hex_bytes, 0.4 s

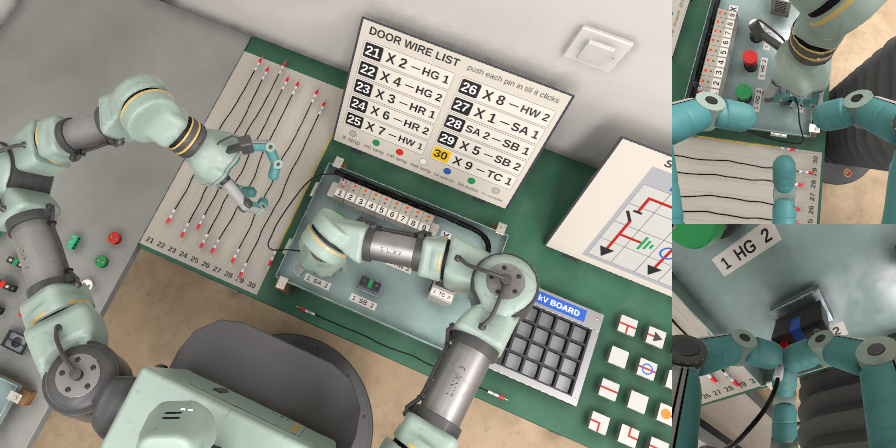R -42 1110 235, -13 99 4, 10 6 -99, 1, tips 0 -9 131, 6 4 130, -7 4 131. L -122 885 304, 65 71 -29, 11 -47 -88, 44, tips 0 30 133, 26 -15 133, -26 -15 133. Base. Camera 1196, 0 96 27, 100 0 0

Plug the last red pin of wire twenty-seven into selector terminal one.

7F780079F800800800FFF8007468908EA8818EE71089990A8027FF8008157F3810B0D800800800800800800800800800800800800
